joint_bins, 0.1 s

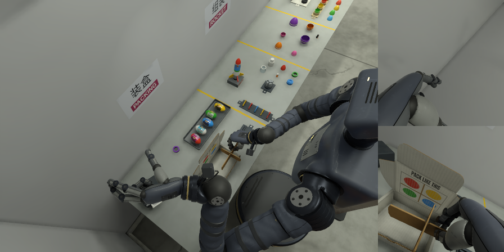R joints 19 12 -62 122 -7 -95 69, 382 44 950, 1 21 -98, 100 -3 0, 0, tips 15 41 124, 23 54 125, 6 54 125, -10 41 58, -21 40 53. L joints 44 52 7 131 10 -87 109, 509 434 1486, 99 -10 -2, -11 -97 -22, 96, tips 15 12 123, 23 -106 124, 6 -106 125, -10 -40 66, -22 -39 60. Torso joints 812. Camera 255 461 2030, 32 -33 -89, -82 -56 -9

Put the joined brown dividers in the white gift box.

128 123 126 115 126 136 130 0 128 128 128 128 128 128 128 128 128 127 129 127 128 128 128 129 128 127 128 128 127 128 255 128 128 128 128 128 128 128 128 128 128 128 128 128 128 128 128
